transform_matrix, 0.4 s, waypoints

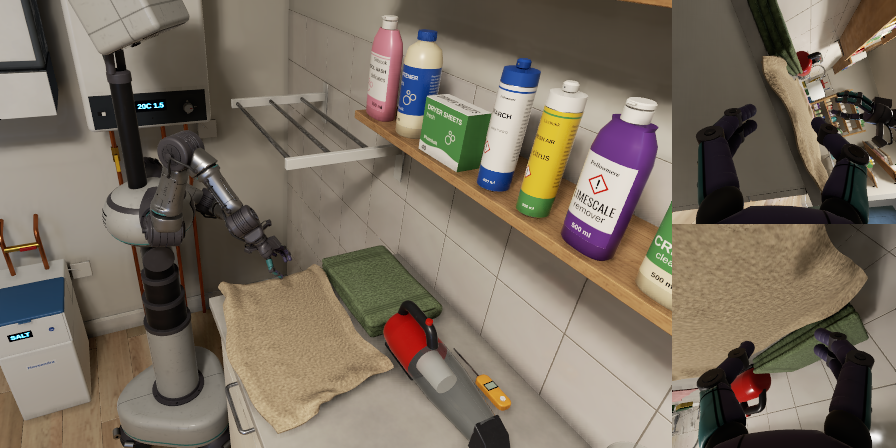R 283 -375 97, 54 -19 -82, 59 78 21, 50, tips 0 -31 96, 8 30 97, -8 30 97. L 321 -176 23, 38 -92 -8, -43 -25 87, 45, tips 0 29 96, 8 -28 97, -8 -28 97. Camera -66 -1328 843, 40 76 -51, 90 -43 6
right matrix: -0.597 0.594 0.539 0.283 0.603 0.775 -0.187 -0.375 -0.529 0.214 -0.821 0.097; gripper: 0.050; thumb: 0.000 -0.031 0.096; index: 0.008 0.030 0.097; middle: -0.008 0.030 0.097
left matrix: 0.818 -0.434 0.378 0.321 0.293 -0.251 -0.923 -0.176 0.495 0.866 -0.078 0.023; gripper: 0.045; thumb: 0.000 0.029 0.096; index: 0.008 -0.028 0.097; middle: -0.008 -0.028 0.097

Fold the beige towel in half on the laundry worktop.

right matrix: -0.795 0.377 0.476 0.274 0.378 0.921 -0.098 -0.331 -0.475 0.102 -0.874 0.092; index: 0.008 0.031 0.097
left matrix: 0.817 -0.435 0.379 0.321 0.295 -0.250 -0.922 -0.176 0.496 0.865 -0.076 0.023; gripper: 0.046
